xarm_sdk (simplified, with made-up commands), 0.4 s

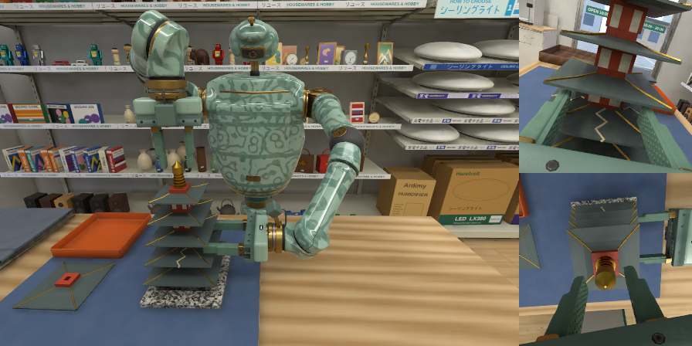R 609 -87 306, -1 0 -100, -24 97 0, 40. L 605 -27 133, 8 -100 0, -100 -8 1, 72. Base. Camera 1048 128 459, -93 -11 -36, -11 99 0
right.set_servo_cartesian([609.4, -86.7, 305.6, -179.8, -0.5, -166.3])
right.set_gripper_position(308)
left.set_servo_cartesian([605.1, -26.8, 132.7, 87.5, -89.4, 7.3])
left.set_gripper_position(556)
base.move(0.0, 0.0, 0.0)

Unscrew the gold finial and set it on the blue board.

right.set_servo_cartesian([609.0, -86.4, 297.5, -179.8, -0.4, -166.0])
right.set_gripper_position(0)
left.set_servo_cartesian([609.4, -74.6, 132.5, 90.1, -89.3, 4.9])
base.move(0.0, 0.1, 0.0)
